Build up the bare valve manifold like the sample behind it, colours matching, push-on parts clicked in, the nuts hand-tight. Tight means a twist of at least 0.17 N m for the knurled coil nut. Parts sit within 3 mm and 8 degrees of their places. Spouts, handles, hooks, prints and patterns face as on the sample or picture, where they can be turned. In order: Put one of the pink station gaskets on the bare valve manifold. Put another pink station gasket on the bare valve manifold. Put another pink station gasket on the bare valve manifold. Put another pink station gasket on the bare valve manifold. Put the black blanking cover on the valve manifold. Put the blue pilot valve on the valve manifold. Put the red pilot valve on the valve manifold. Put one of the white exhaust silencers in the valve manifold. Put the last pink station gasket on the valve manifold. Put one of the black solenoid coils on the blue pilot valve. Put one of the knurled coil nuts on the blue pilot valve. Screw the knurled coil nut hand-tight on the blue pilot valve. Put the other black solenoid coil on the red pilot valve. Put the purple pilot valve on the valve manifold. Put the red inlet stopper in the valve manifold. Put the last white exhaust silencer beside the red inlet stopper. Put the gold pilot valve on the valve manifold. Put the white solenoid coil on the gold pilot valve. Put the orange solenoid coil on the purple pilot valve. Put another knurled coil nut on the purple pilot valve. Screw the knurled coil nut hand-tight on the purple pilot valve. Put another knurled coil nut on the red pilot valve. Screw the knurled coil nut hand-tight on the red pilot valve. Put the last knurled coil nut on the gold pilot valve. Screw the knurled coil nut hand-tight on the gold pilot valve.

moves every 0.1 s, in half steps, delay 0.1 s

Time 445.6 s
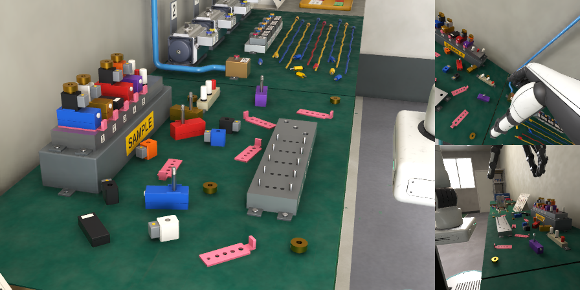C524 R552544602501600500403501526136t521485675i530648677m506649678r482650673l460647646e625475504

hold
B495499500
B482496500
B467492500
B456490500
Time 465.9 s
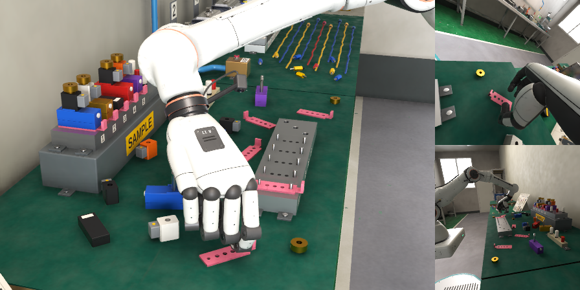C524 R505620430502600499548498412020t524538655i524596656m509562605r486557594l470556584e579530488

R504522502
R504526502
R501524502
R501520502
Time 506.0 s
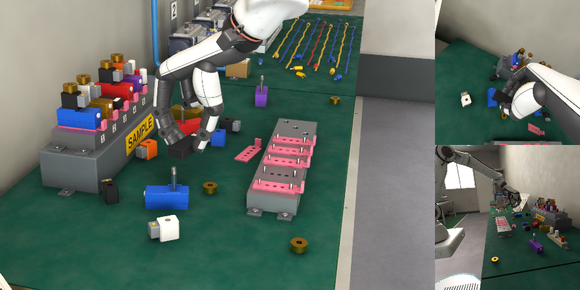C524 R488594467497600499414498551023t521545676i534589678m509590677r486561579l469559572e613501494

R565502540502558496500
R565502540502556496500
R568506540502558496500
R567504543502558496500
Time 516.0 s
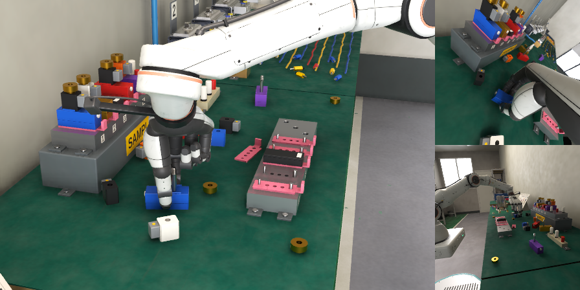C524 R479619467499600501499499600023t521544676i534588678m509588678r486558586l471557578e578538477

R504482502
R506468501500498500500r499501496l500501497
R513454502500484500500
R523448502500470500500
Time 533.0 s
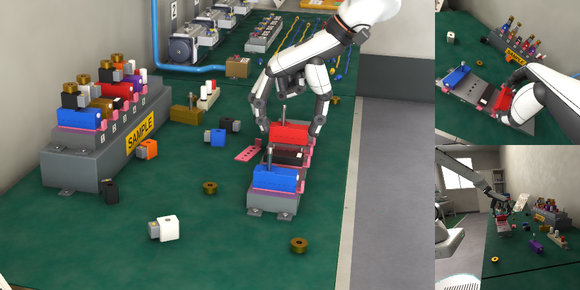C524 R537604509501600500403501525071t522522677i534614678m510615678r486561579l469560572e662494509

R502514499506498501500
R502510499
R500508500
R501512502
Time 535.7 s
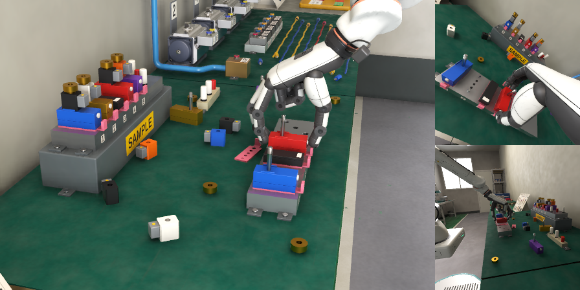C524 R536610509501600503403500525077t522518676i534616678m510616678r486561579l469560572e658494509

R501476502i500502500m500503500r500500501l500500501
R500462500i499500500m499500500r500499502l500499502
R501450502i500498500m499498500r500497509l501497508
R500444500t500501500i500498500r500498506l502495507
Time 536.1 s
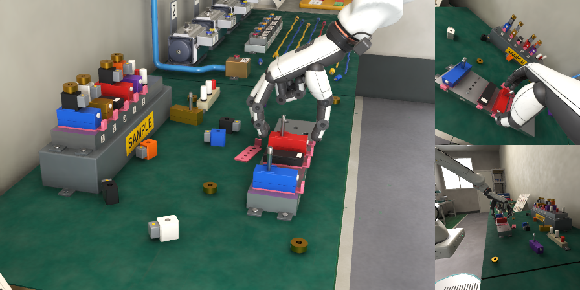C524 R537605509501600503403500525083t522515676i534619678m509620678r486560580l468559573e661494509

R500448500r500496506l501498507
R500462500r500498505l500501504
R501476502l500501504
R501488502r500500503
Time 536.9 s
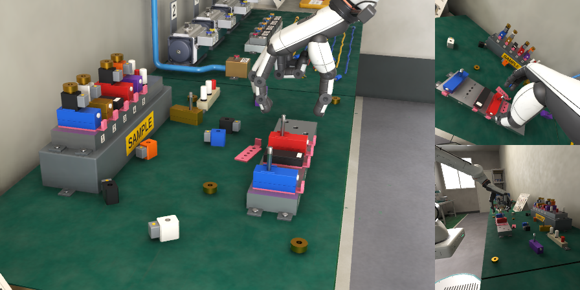C524 R537593509501600503403500525081t522516676i534617678m509618678r486557593l469556584e667495510

hold
R493500516t500506500i500494500m500494500
R487502532500498500500t500511500i500489500m500489500
R478504551500494500500t500512500i500488500m500488500
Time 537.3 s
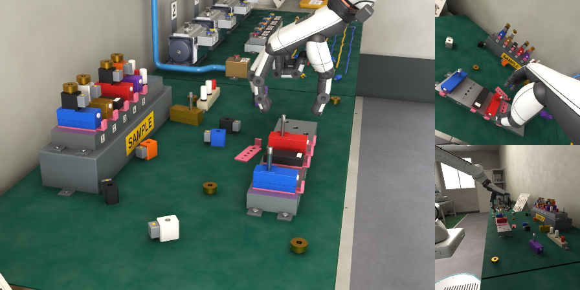C524 R536593511501600503403500524075t521518676i534614678m509615678r486557594l470555584e666495509

R470506568500492500500t500511500i500488500m500488500
R463506584498492501500t500509500i500489500m500488500
R461508593498490501500t500509500i500489500m500488500
R460508595501490502500t500509500i500496500m500495500
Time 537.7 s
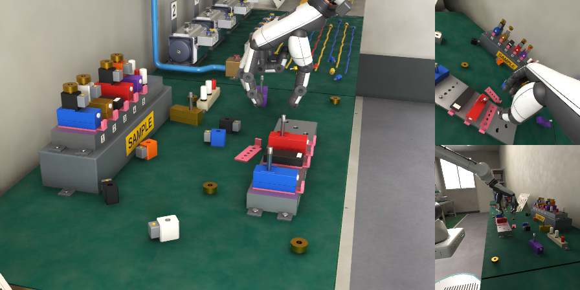C524 R529595526502600502402501518046t521532676i534599678m509599678r486557594l470555584e658493507

R460508595501488502500t500508500i500496500m500495500
R460508595501488502500t500502499m500497499
R459508596501488502500t501513496i498490498m500490497r500500497l500501497
R459508594501488502500t500502500i500498500m500499500r499500500l501500500
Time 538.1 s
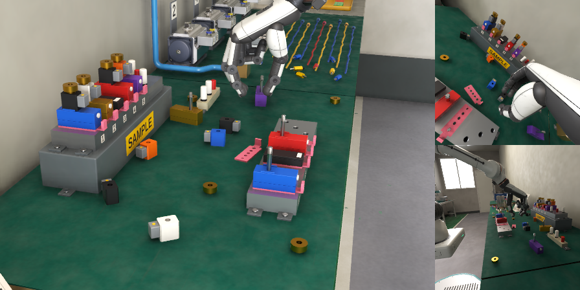C524 R519597546502600501400502508032t522539676i534593678m509592677r486557594l470555584e642493511

R459508594502488503500t501512498i499495499m500496499r500500499l500500499
R461508593502488503500t499493502i501503501m500504501r500500502l500500502
R460508591499488503500t500501500i500499500m500499500r500500501l500500501
R459508594499488503500t499494502i500503501m500503501
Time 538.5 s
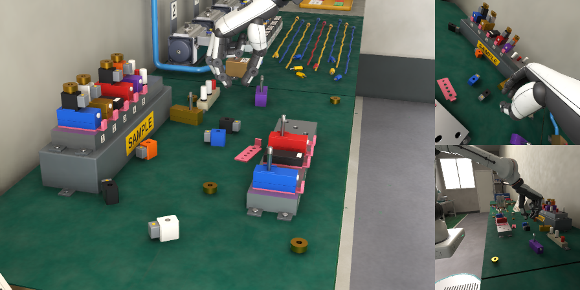C524 R510599566501600501400501499023t522545675i533589677m509589677r486557593l469556584e627496521

R459508594501488502500
R461506593501488502500
R460508591501490502500t500499500
R465512580501492502500
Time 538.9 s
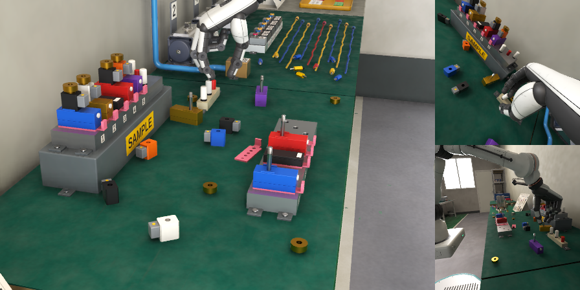C524 R501601586501600500401501489028t521542677i533591678m509591677r486557594l469555585e613504535

R471514567501494502500
R482514547501496502500
R490514522
R496508509
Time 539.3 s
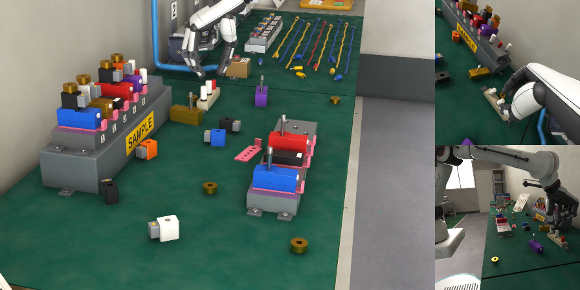C524 R495604599501600499401501484028t521542676i533591678m509591677r486557594l469555585e604514546

hold
R502498499501500502500
hold
hold
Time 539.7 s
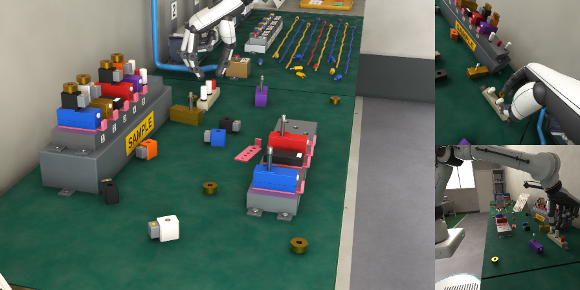C524 R495605600501600500401501485028t521542676i533591678m509591677r486557594l469555585e603515547

hold
hold
R502496496
R501496494
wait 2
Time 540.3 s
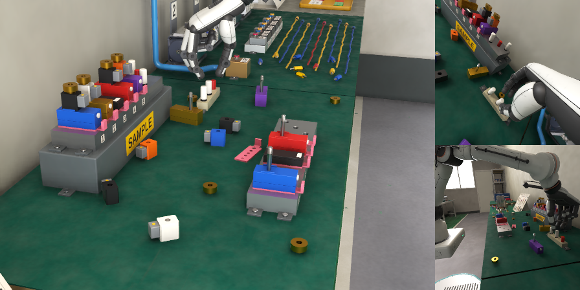C524 R495605600500600500401500485028t521542676i533591678m509591677r486557594l469555585e604515546

hold
R502508499
R502520499
R502526499
R503522501
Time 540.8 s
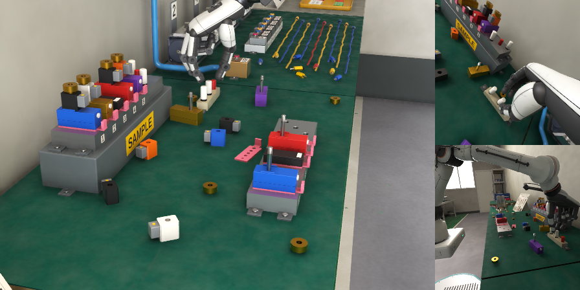C524 R495608599501600500401501485028t521542676i533591678m509591677r486557594l469555585e603515547

R503518501500500500500
R502512499
R502506499
hold
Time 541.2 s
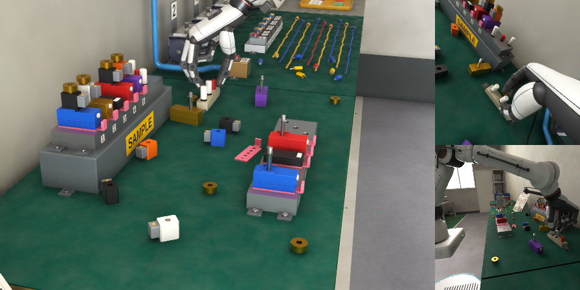C524 R495612600501600500401501485028t521542676i533591678m509591677r486557594l469555585e602516547

R502498499
hold
Rt500502500i500497500m500498500
Rt500505500i500495500m500496500
hold
Rt500504500i500495500m500496500
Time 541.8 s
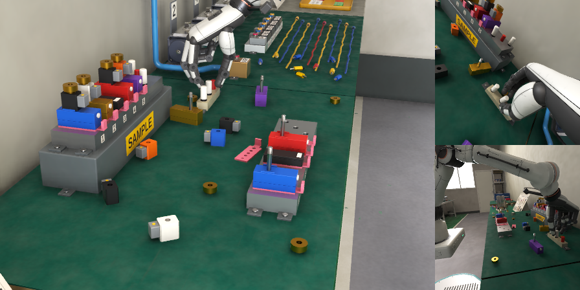C524 R495612600501600500401501485022t521544676i533588678m509588677r486557594l469555585e602516547

Rt500504500i500495500m500496500
Ri500495500m500496500
Rt500504500i500495500m500496500
Rt500504500i500495500m500496500
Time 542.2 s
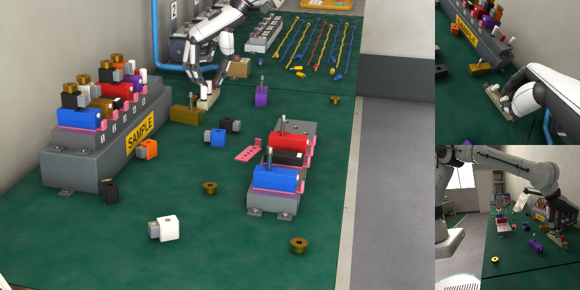C524 R495612600501600500401501485013t521549676i533582678m509584678r486557594l469555585e602516547

Rt500504500i500495500m500496500
Rt500499500i500499499m500496500
Rt500502499i500498499m501500500
Rt501513496i499494498m500496498r500501498l501500498
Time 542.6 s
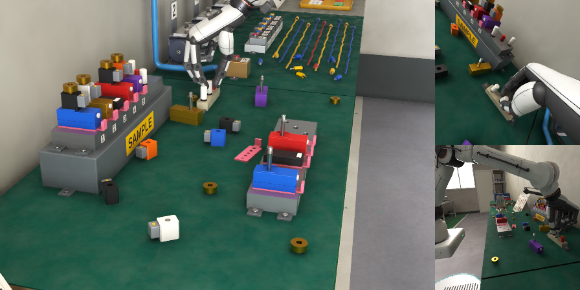C524 R495612600501600500401501485009t521549677i534579678m509580678r486557594l469555585e602516547

Rt502524492i498489497m499492496r500500496l501501496
Rt502522493r500500496
Ri498489496m499490495r500500496l501501496
Rr500500496l501501497
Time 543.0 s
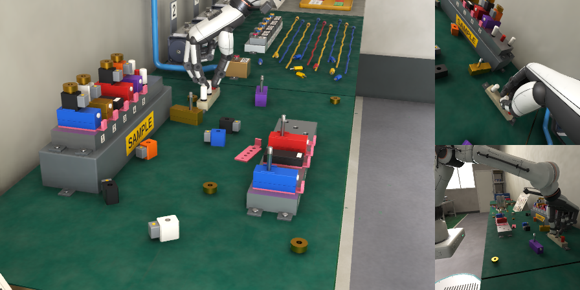C524 R495612600501600500401501485005t521553676i534578678m508581678r486557590l470556581e602516547

Rr500501496l501501497
Rt503520493r500501496l500501497
hold
R502496499r500501496l500501497
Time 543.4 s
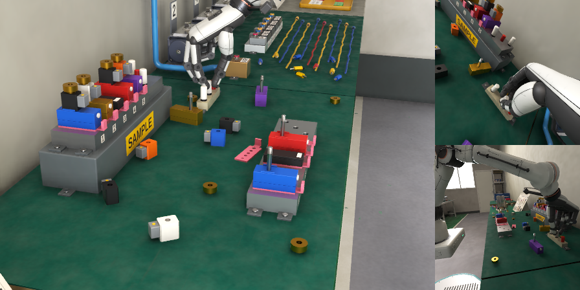C524 R495612600501600500401501485004t521553676i534577678m508580677r486558585l470558577e602516547

R502486499
R502474499m500490495r500501496l500501497
R506460494500498500500
R512454485500494500500i497489496r499502498l500501498
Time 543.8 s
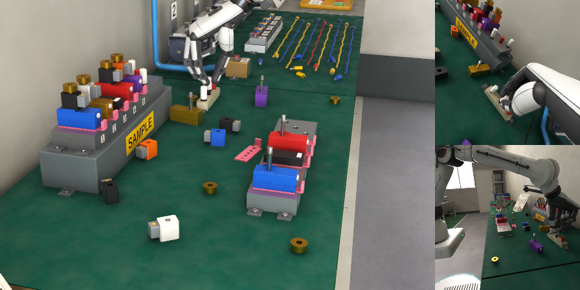C524 R495610600501600500401500485004t521553676i534577678m508580677r486559582l469559574e603516547

R528452466500486500500
R545456444500476500500
R555470430500470500500r500502499
R558486426499466498500t504523491i497488495m499488494
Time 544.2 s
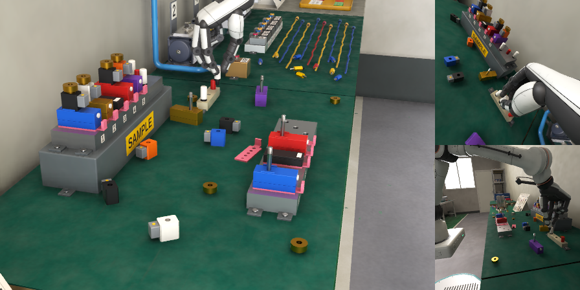C524 R500600593500600501403500475004t521553676i534577678m509580677r486560580l469560572e608510542

R558496426496464498500t504526490i496486495m499487494
R555500430496464498500t504527489i496486494m499486493
R555500433498464497500
R553500434498462497500
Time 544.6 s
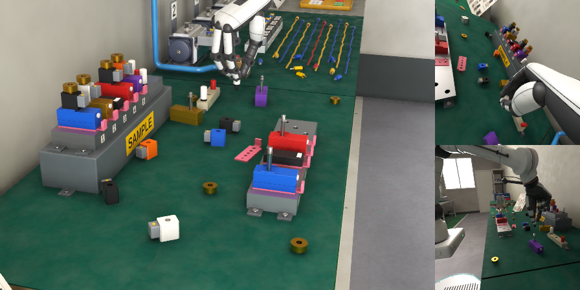C524 R514598576500600501415500448004t521554676i534577678m509580677r486561579l469560572e616504536

R553498434496462498500
R551500435496464498500
R551500435498464497500
R553500434498464497500
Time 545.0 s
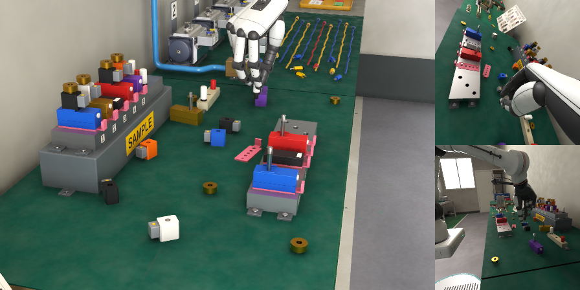C524 R524598564500600501430500429004t521554676i534577678m509580677r486561579l469560572e620500531

R555500433498464497500
R554500431498464497500
R556500427496464498500
R559502428496464498500
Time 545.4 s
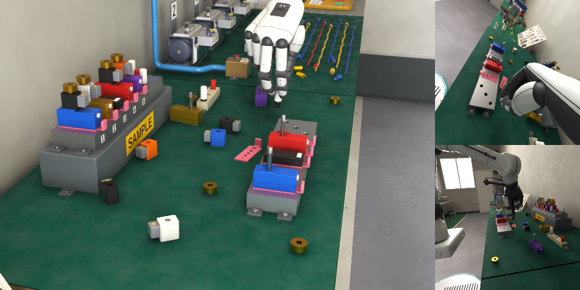C524 R535598550500600501451501413004t521554676i534577678m509580677r486561579l469560572e625497525

R557508432498468497500
R549516439498474497500
R533522458498482497500
R518524479498490497500
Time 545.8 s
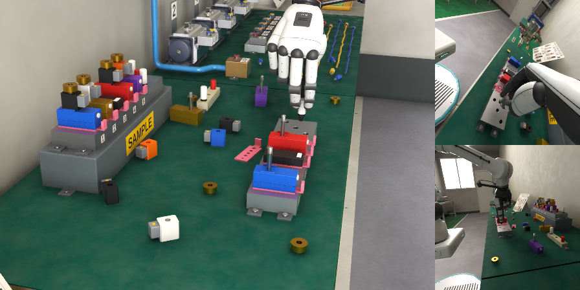C524 R548601534500600501474501404004t521554676i534577678m509580677r486561579l469560572e631495519

R507514493
R503504498
hold
hold
hold
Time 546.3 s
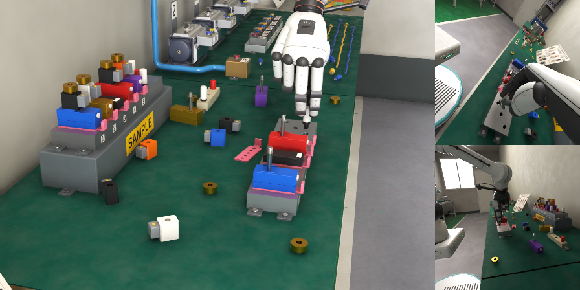C524 R549603533502600500476500403004t521554676i534577678m509580677r486561579l469560572e631495519

hold
R501500502
hold
R501500502
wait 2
R501502502498500501500
